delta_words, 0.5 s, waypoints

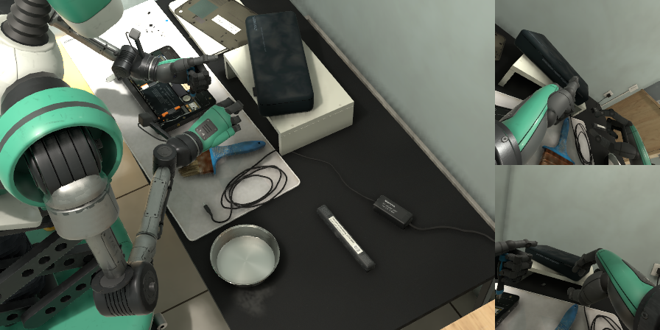R -125 1267 1111, 27 67 69, 73 -61 31, 32, tips 15 23 125, 24 70 125, 6 70 125, -10 40 66, -21 39 59. L -173 1260 1190, 58 7 -81, -81 -8 -58, 0, tips 54 -100 78, 22 -45 62, 5 -45 64, -12 -41 62, -29 -46 63. Camera 1412, -5 79 61, 100 6 0

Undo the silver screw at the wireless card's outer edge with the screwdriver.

R up 1 close 1t500500499i500500500l500500500 L left 28 down 2 near 12 cw 25t500500500i500499497m500498497r500499497l500499500
